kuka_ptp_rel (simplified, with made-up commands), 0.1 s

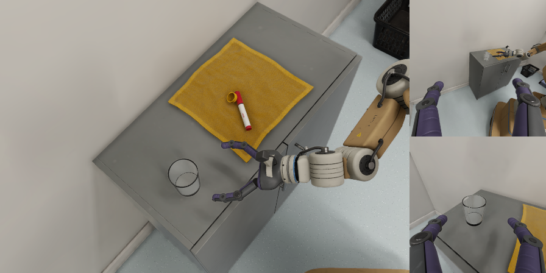R joints 10 58 -51 126 48 -49 124, 470 -371 102, 93 -13 -34, -14 -99 0, 115, tips 0 -66 146, 0 66 147. L joints 72 69 -34 87 -76 42 152, 443 314 335, 32 -88 -37, -91 -39 14, 126, tips 0 75 146, 0 -74 147. Torso joints 415. Camera 409 -43 908, 12 -46 -88, -99 -4 -11

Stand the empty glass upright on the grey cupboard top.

R: PTP_REL {A1 0.08, A2 -0.12, A3 0.02, A4 0.07, A5 0.07, A6 -0.14, A7 -0.21}
R: GRIP(115.8)
